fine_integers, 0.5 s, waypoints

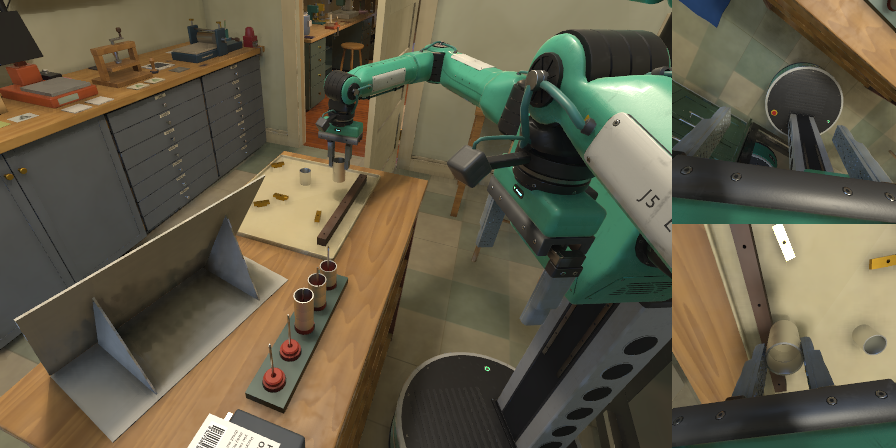R 466 -430 136, 0 0 -100, 91 -42 0, 35. L 333 207 330, 0 0 -100, 0 -100 0, 110. Base. Camera 557 487 614, -8 -80 -60, -100 7 3
46609,-42981,13567,26498,16876,-12,3539,33264,20720,33043,-31382,4,35,11000,0,0,0

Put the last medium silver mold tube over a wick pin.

49339,-23627,17006,26527,16899,-17,2561,33241,20781,32992,-31395,2,19,11000,-11,-18,-2
